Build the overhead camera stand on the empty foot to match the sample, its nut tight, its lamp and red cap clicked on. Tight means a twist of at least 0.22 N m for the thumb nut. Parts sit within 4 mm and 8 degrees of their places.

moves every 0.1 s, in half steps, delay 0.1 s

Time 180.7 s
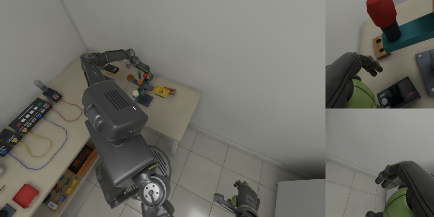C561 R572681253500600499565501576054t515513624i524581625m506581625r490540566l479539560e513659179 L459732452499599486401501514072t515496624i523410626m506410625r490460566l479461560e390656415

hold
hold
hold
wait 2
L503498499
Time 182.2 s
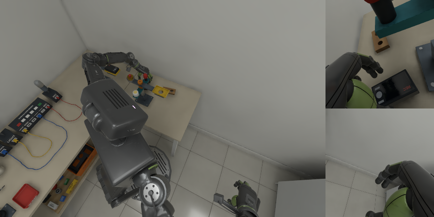C561 R572681253500600499565501576054t515513624i524581625m506581625r490540566l479539560e513658179 L458740452499599487401500511063t515492624i523414626m506415625r490460566l479461560e392656416

L500516500t500496500i500504500m500505500
Lt500496500i500504500m500505500
Lt500496500i500504500m500505500
L501498498t500496500i500505500m500505500
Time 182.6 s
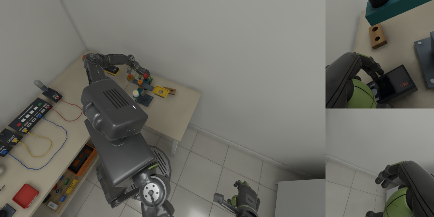C561 R572681253500600499565501576054t515513624i524581625m506581625r490540566l479539560e513658179 L458744452499599487401500511053t515488624i523419626m506421626r490460566l479461560e394658417

Lt500496500i500505500m500501500
Lt500501500i500505500
Li500502500
Lt501487498i500506499m500508498r500500499l500500499
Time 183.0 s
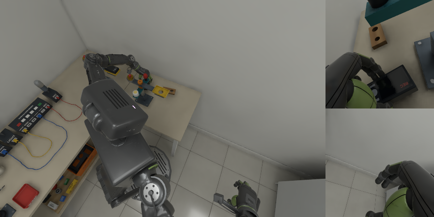C561 R572681253500600499565501576054t515513624i524581625m506581625r490540566l479539560e513658179 L458744452499599487401500511048t515486625i523423626m506423626r490460566l479461560e394658417

Lt502472494i499512497m500514496r500500497l501500497
Lt503462489i499517496m500518494
Lt503464490r500500497l501499497
L500494500t503464490i498518496m499519494r500500497l501500497
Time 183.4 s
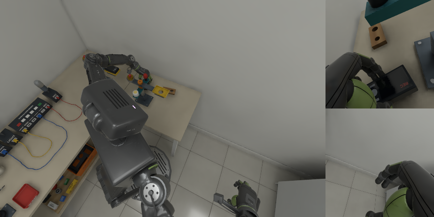C561 R572681253500600499565501576054t515513624i524581625m506581625r490540566l479539560e513658179 L458744452499599487401500511044t515484624i524425625m506425625r490460563l479461557e394658417

L500474500500504500500m499519494r500500497l500500498
L501448498501510498500r500500497l500500498
L499426497501520498500
L499412497500530500500t503463489m500518494r500499497l500499498
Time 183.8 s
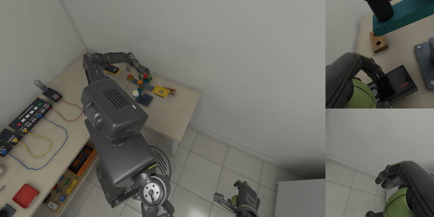C561 R572681253500600499565501576054t515513624i524581625m506581625r490540566l479539560e513658179 L458737452499599487401501516044t515484624i523425625m506426625r491460560l479461554e392657416

L499410497499536502500
L499414497500538500500
L502416497500538500500r499499499l500499499
L502416497500536500500
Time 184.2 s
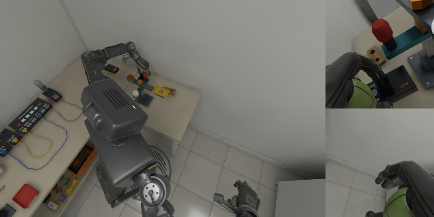C561 R572681253500600499565501576054t515513624i524581625m506581625r490540566l479539560e513658179 L457719452496599489409501541044t515484624i523425625m506425625r491459557l479460552e392655416

L502414497499536502500
L502416497499536502500r500498499l500499499
L502416497502536501500
L500418496502536501500
